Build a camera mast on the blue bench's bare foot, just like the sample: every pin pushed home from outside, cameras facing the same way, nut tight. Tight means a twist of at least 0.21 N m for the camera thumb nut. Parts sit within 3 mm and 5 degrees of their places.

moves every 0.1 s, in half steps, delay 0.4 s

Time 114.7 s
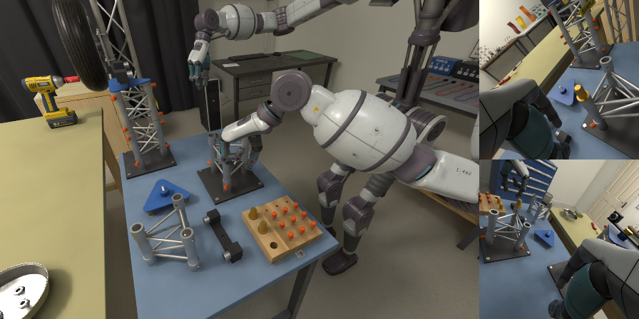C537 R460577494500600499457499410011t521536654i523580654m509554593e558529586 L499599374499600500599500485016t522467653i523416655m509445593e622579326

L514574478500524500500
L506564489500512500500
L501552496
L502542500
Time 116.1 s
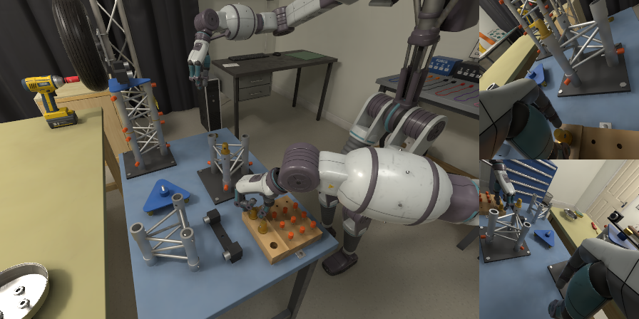C537 R460577494500600499457500410011t521536654i523580654m509554593e558529586 L507630361499600500587500451016t522467653i523416655m509445593e637574315

hold
Lt499497500i500504500
Lt499500500i499500500
Lt500498499i500504499
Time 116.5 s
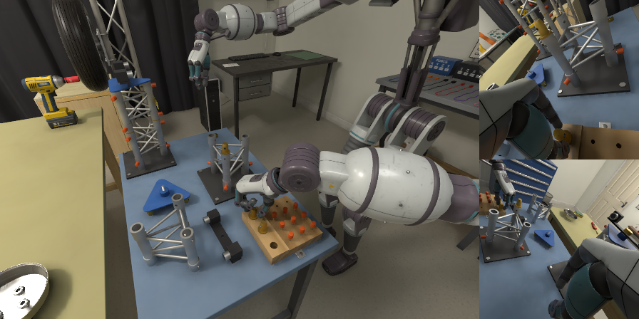C537 R460577494500600499457500410011t521536654i523580654m509554593e558529586 L507630361499600500587500451010t522463653i523421655m509445593e638574315

Lt501493498i501508497m500500496
Lt502489497i502511496
L500496500
L502478500m500500496
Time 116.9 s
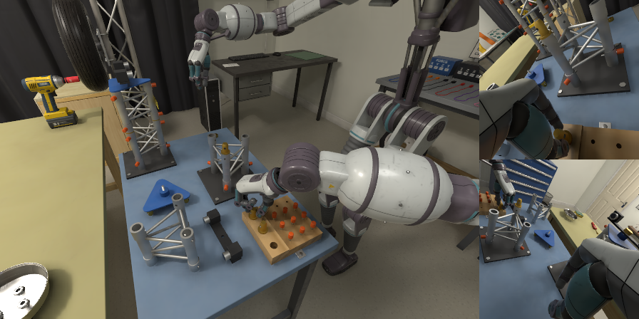C537 R460577494500600499457500410011t521536654i523580654m509554593e558529586 L507630361499600500587500451007t521462653i524424655m509445593e638574315

L500456500i501509498m500500496
L500442500502500502500m500500496
L501436508506502503500m500500496
L507432530511504506500
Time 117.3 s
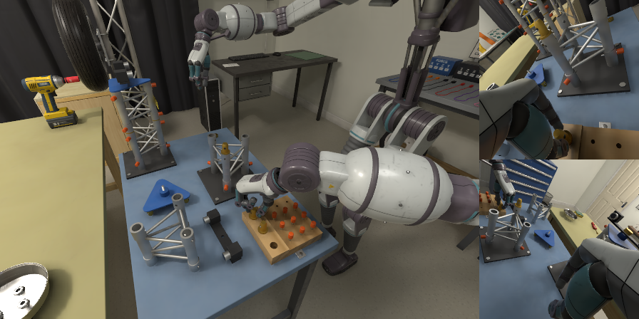C537 R460577494500600499457500410011t521536654i523580654m509554593e558529586 L507630361500600500587500451005t521461653i524426654m509445589e638574314

L514430553515506510500m500500496
L516430567513506510500
L515428573511504508500m500500497
L508430578
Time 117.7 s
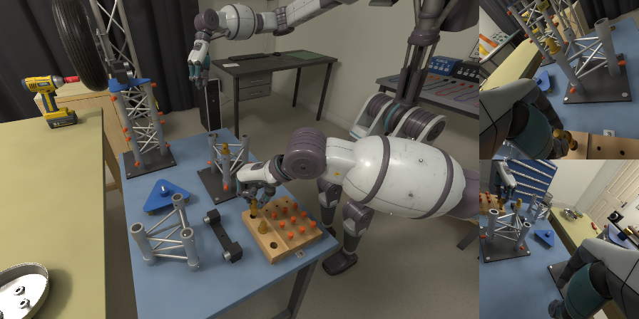C537 R460577494500600499457500410011t521536654i523580654m509554593e558529586 L508616363497600503587504451005t522461652i524426655m509445584e638571311

L501434581504502501500
L494436586500502498500
L490438588496500497500
L485442593495498495500
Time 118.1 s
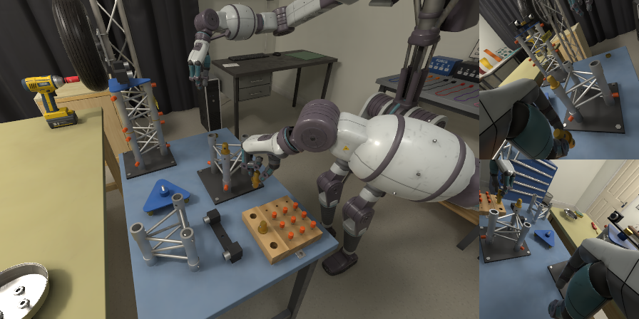C537 R460577494500600499457499410011t521536654i523580654m509554593e558529586 L510602376491599511585514448005t522461652i524426655m509445580e639572312

L483450594493496493500
L479460596491496492500
L475470591489496492500
L478492573489496492500
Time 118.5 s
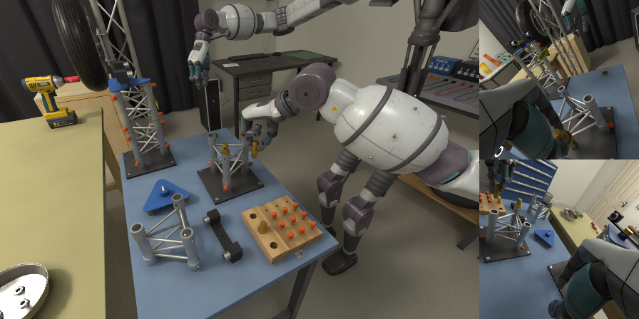C537 R460577494500600499457500410011t521536654i523580654m509554593e558529586 L510587397492599510585512448005t522461652i524426655m509445579e623576321

L484514552491498494500
L492528525
L499528506500500500500
L502520498
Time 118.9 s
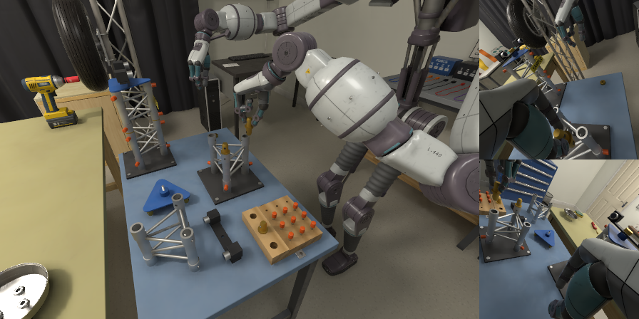C537 R460577494500600500457500410011t521536654i523580654m509554593e558529586 L506580415497600504586505450005t522461652i524426655m509445579e607577332

L500508498500500500500
L500500500
hold
hold
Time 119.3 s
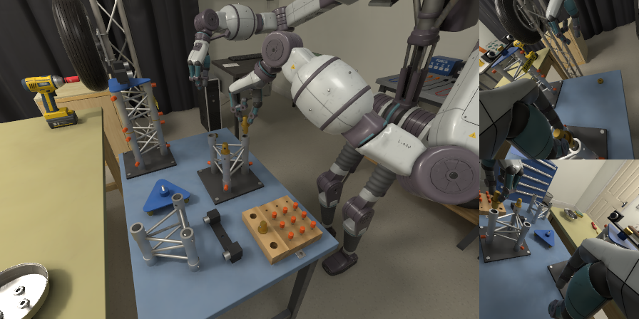C537 R460577494500600499457500410011t521536654i523580654m509554593e558529586 L504585421500600500587500451005t522461652i524426655m509445579e602578338

hold
L500502500502498502500
L500504500501496504500
L500504500499496504500
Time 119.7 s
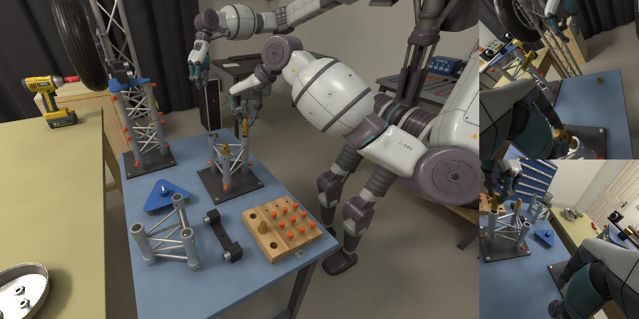C537 R460577494500600499457500410011t521536654i523580654m509554593e558529586 L504585421500600500587500451005t522461652i524426655m509445579e602578338

L502506502
L502510502
L500514500
L500510498
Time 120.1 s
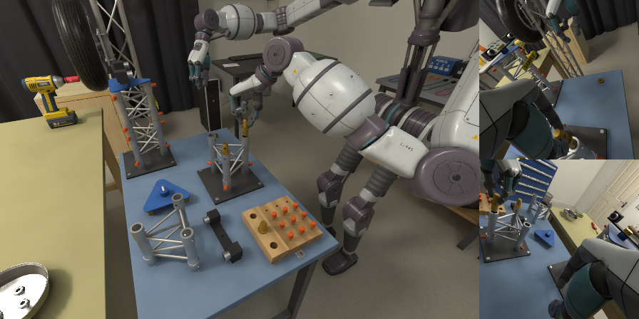C537 R460577494500600499457500410011t521536654i523580654m509554593e558529586 L504586421498600501588502452005t522461652i524426655m509445579e604579338

hold
hold
hold
hold
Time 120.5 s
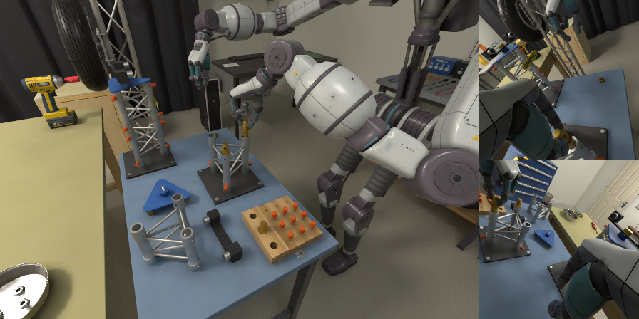C537 R460577494500600499457500410011t521536654i523580654m509554593e558529586 L504588422498600500588502453005t522461652i524426655m509445579e605580338

hold
hold
hold
hold
hold
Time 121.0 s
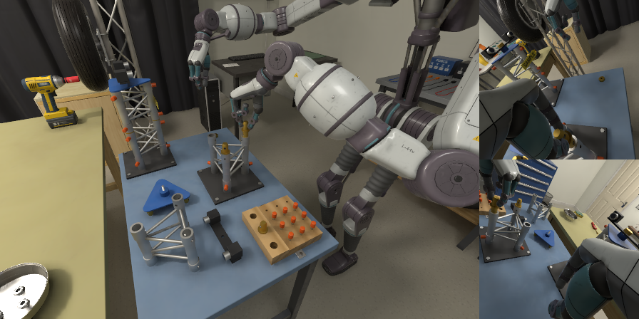C537 R460577494500600499457500410011t521536654i523580654m509554593e558529586 L504588421498600500588502453005t522461652i524426655m509445579e605580338

L500508500
L500518500
L500524500
L500522500
L500518500
L500514500
hold
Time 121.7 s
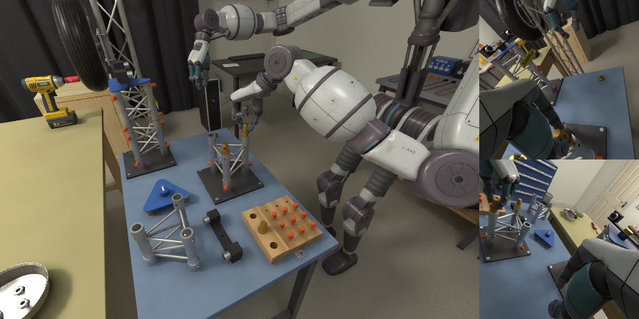C537 R460577494500600499457500410011t521536654i523580654m509554593e558529586 L504591421498600500588502453005t522461652i524426655m509445579e606580338

hold
hold
L500502500
hold
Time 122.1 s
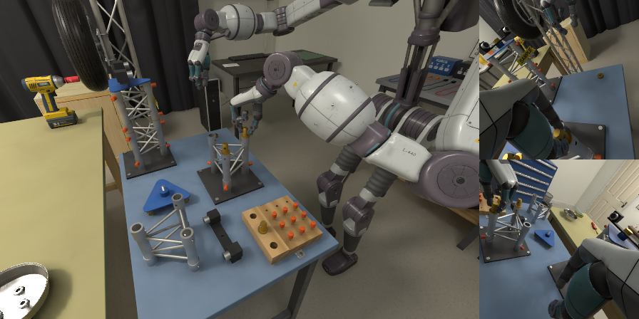C537 R460577494500600499457500410011t521536654i523580654m509554593e558529586 L504594421497600500588502453005t522461652i524426655m509445579e608581339

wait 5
Lt501494499i501506498m500499499
Lt500499500i500501500m500499500
Lt500501500i500499500m500501500
Lm500501501
L500502500t500501500i500499500
Lt500501500i500499500
Lt500504500i499496500
Lt500506500i499493500m500501503
Lm500501509
Lt500502500
L500494500m500500504
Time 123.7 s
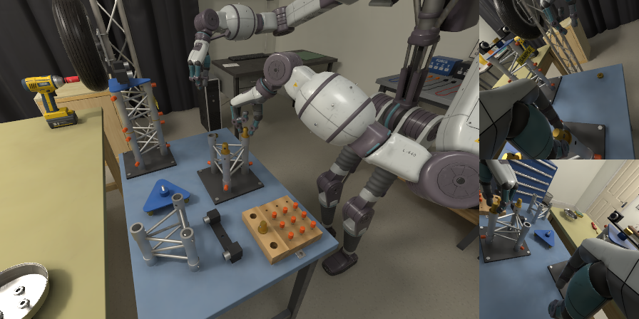C537 R460577494500600499457500410011t521536654i523580654m509554593e558529586 L504595421498600500588502453008t521463653i524424655m509445580e608581339

L500470500m500500503
L501450496500496502500m499500503
L501446480501490504500
L503462458503482505500m500500503
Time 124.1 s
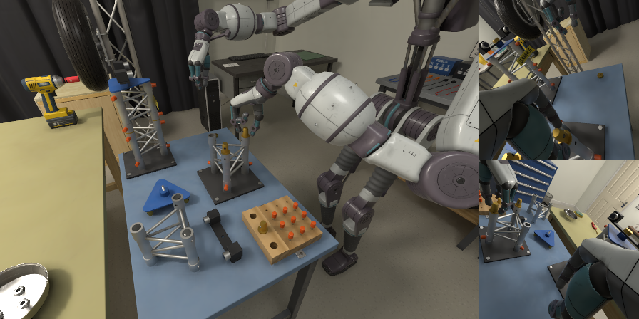C537 R460577494500600499457500410011t521536654i523580654m509554593e558529586 L504595421498600500588502453016t521468653i523417655m509447587e608581339

L505496430503476507500m500499502
L508532410503472507500m500499502
L511550407501470506500
L515556409501470506500
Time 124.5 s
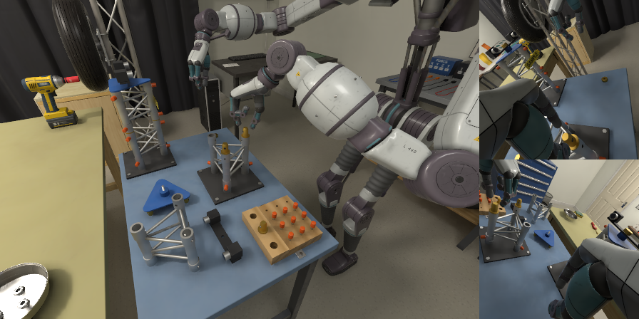C537 R460577494500600499457499410011t521536654i523580654m509554593e558529586 L504585418495600501591505458016t521468653i523416655m508447590e608580337

L516560411499470504500
L516560411500468502500
L516558411498466502500
L517556409498466500500
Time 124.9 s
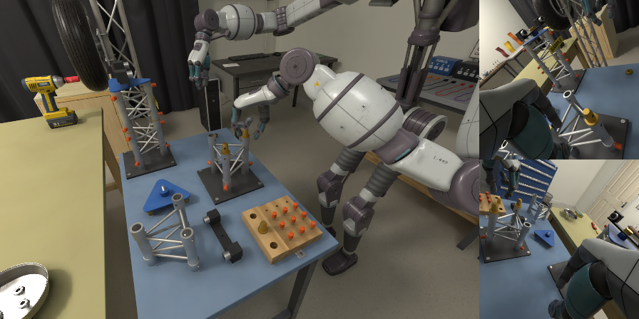C537 R460577494500600499457499410011t521536654i523580654m509554593e558529586 L505591400491600502597510478016t521468653i523416655m508446593e625582330

L517554409498466498500
L517550408499464494500
L517548406501464492500
L513546409501466492500e523500498
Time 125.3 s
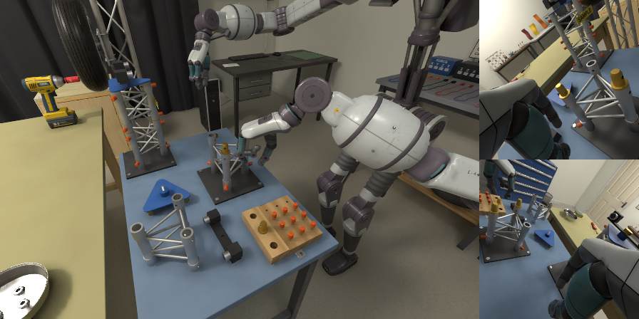C537 R460577494500600499457499410011t521536654i523580654m509554593e558529586 L508602382489599500599511499016t521468653i523416655m508446593e637584329

L511548421502468490500
L506546438502474490500
L501548466501486494500
L500548490500494498500
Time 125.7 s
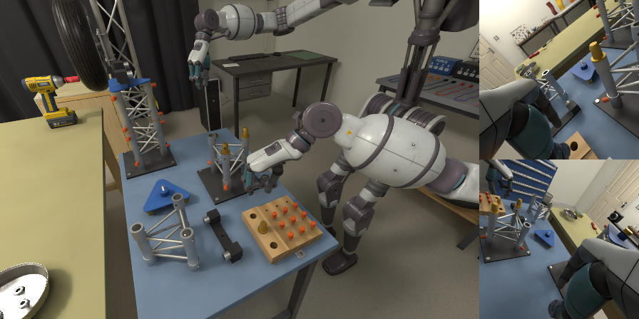C537 R460577494500600499457499410011t521536654i523580654m509554593e558529586 L512613362493600499597507525016t521468653i523416655m508446593e647585329

L502542500
L500530500
L500516500
hold
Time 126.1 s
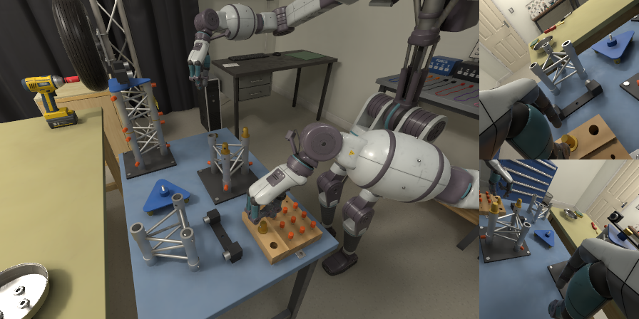C537 R460577494500600499457500410011t521536654i523580654m509554593e558529586 L514623349499600501591500542016t521468653i523416655m508446593e649586330

hold
Lt500501501i500501500
L500502500t500497501i500505500
L500502500498500500500t500496500
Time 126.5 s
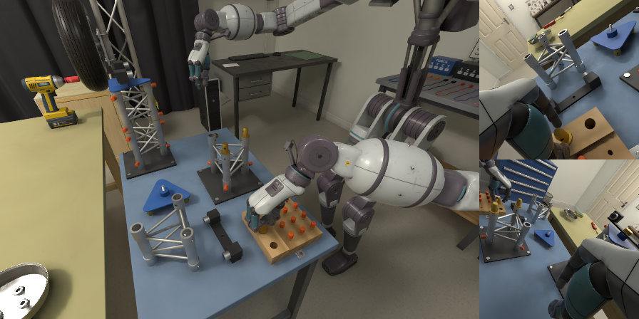C537 R460577494500600499457500410011t521536654i523580654m509554593e558529586 L514630348500600501590500543016t521468653i523416655m508446593e650587332

Lt500494500i500506500
Lt500494500i501506500
Li501506500
Lt500495500i500504500
Lt500498499i500503499
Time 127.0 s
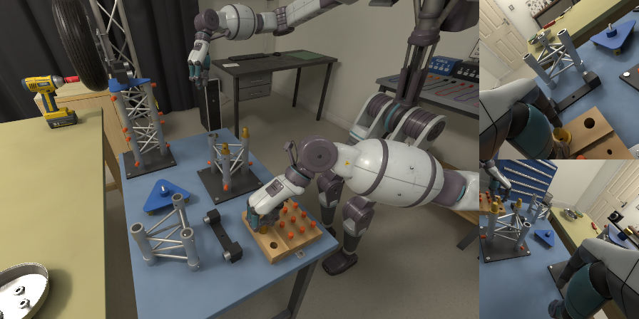C537 R460577494500600499457500410011t521536654i523580654m509554593e558529586 L514630348500600500590500543011t521464653i523421655m508446593e650587332

L502500500t500494498i501507498m500500498
Lt501490497i502512496m500501496
Lt501488497i502513496
L500496500i502513496m500500496
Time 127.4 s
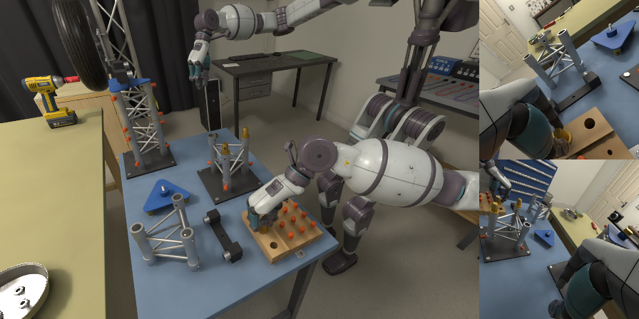C537 R460577494500600499457500410011t521536654i523580654m509554593e558529586 L514630348500600500590500543006t521461654i523424656m508446593e650587332

L500478500t501488497m500500496
L500456500502502500500m500500496
L500442500502504502500m500500496e491486478
L499438504500508502500e492484474
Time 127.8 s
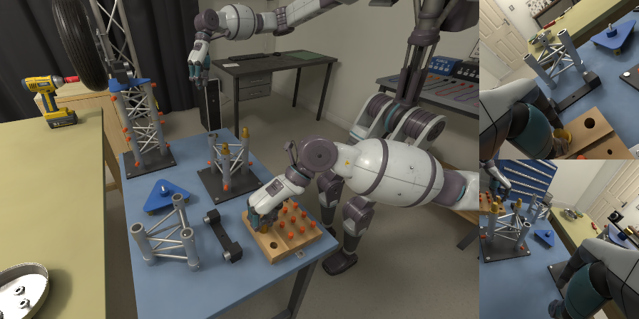C537 R460577494500600499457500410011t521536654i523580654m509554593e558529586 L514630348500600500590500543004t521460653i524425655m508446589e650587332

L497434520499516506500m500500496e494484475
L494430539498526510500
L490432559500530510500m500500496
L486434575500530510500
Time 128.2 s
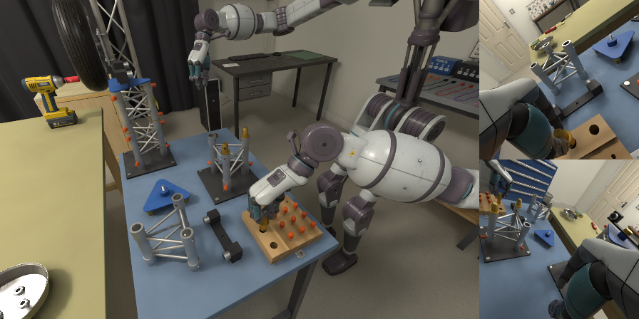C537 R460577494500600499457499410011t521536654i523580654m509554593e558529586 L514620349498600500591502541004t521460653i524426655m509446584e649585330

L485438583501530508500m500499498
L482438584501530504500
L478442584504528503500
L475444583504526503500
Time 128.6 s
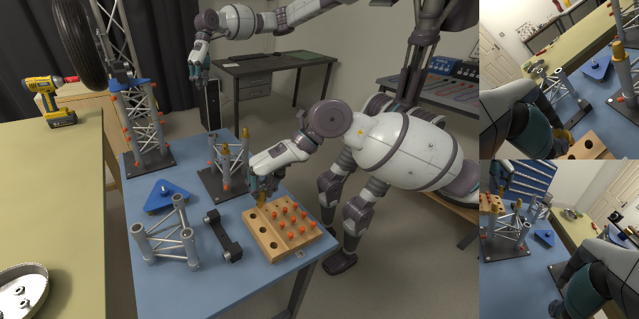C537 R460577494500600499457500410011t521536654i523580654m509554593e558529586 L512606359491600500597508523004t521460653i524426655m509446580e648582325

L471446582502526502500e428492509
L468448586502528500500
L462450585500528498500
L458454584501528496500
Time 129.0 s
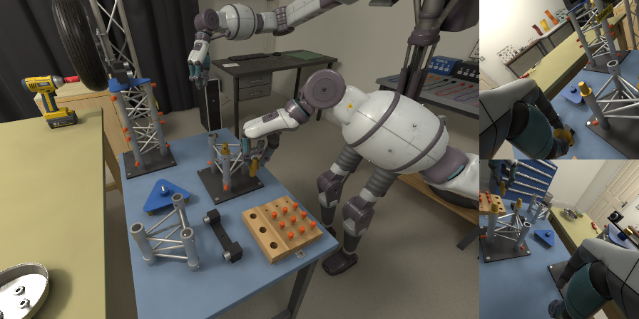C537 R460577494500600499457500410011t521536654i523580654m509554593e558529586 L507591379487599503599513500004t521460653i524426655m509445579e634582326

L450458583501528496500
L445464580499528496500
L437472577499528494500
L429482574497528493500
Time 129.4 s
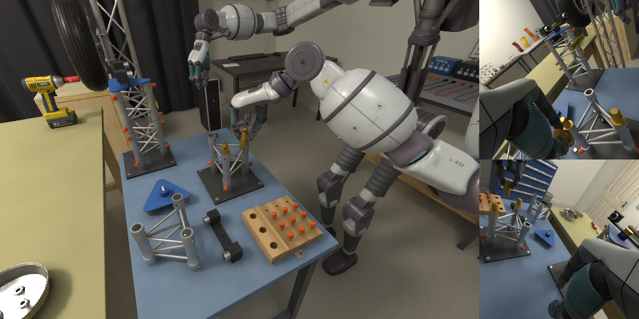C537 R460577494500600500457500410011t521536654i523580654m509554593e558529586 L499580398489599505597512479004t521460653i524426655m509445579e615579330

L424500567495528493500
L425516553495526493500
L444534534497520495500
L465544517496514497500
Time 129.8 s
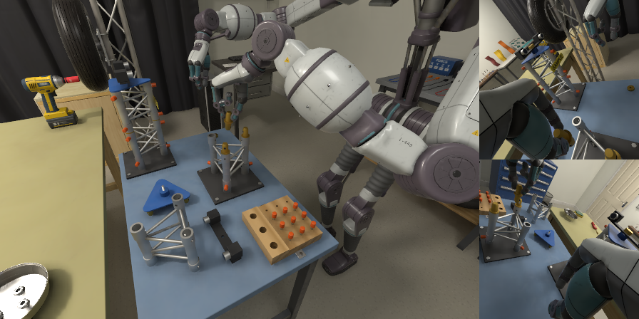C537 R460577494500600500457500410011t521536654i523580654m509554593e558529586 L488574413494600505592507461004t521460653i524426655m509445579e598575336

L485544504
L496534499
L502522498
hold
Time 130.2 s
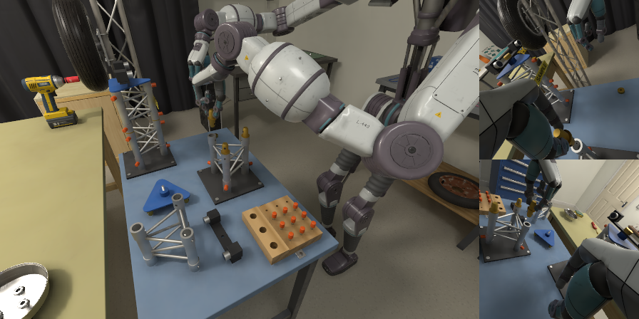C537 R460578494501600499457500410011t521536654i523580654m509554593e558529586 L474579423500600501584500445004t521460653i524426655m509445579e581568345

hold
hold
L500502500498500500500
L500504500494498499500
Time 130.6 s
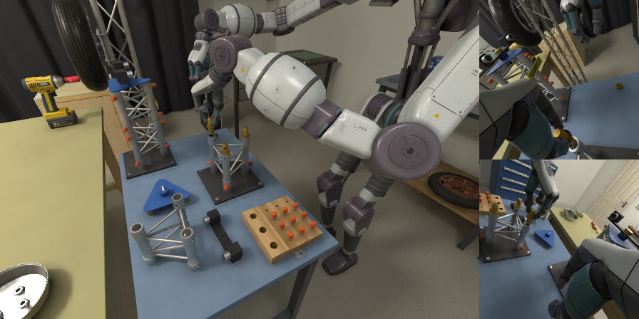C537 R460577494500600499457500410011t521536654i523580654m509554593e558529586 L473585424500600500583500444004t521460653i524426655m509445579e581569346

L500504500
L500506502
L500510500
L500514500
hold
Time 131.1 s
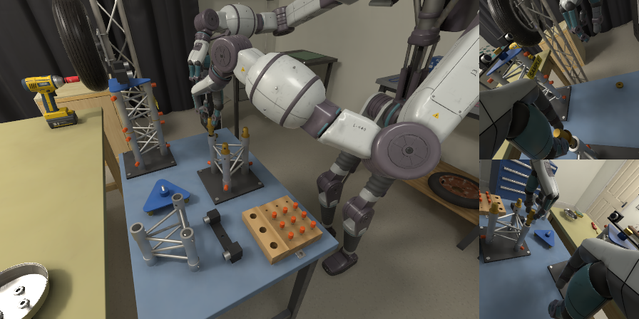C537 R460577494500600499457500410011t521536654i523580654m509554593e558529586 L473586424500600498583499444004t521460653i524426655m509445579e581569347

hold
hold
L502508500
L502518500
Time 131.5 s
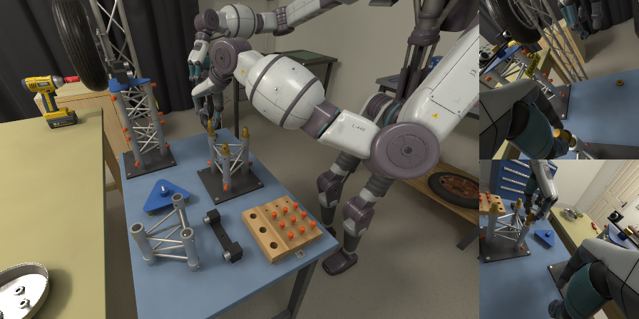C537 R460577494500600499457500410011t521536654i523580654m509554593e558529586 L473588424500600498583499445004t521460653i524426655m509445579e581569347

L500524500
L500522500500498500500
L502518500
L502514500
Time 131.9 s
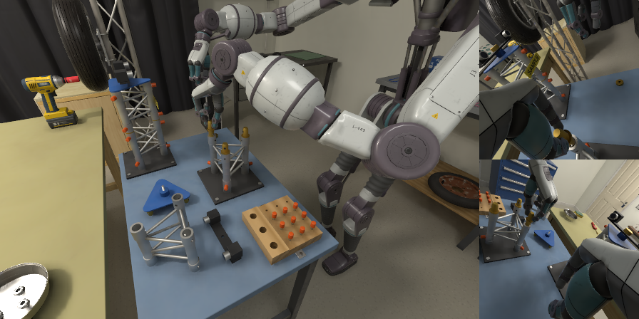C537 R460577494500600499457500410011t521536654i523580654m509554593e558529586 L473589424500600498583499445004t521460653i524426655m509445579e582570347

hold
hold
hold
hold
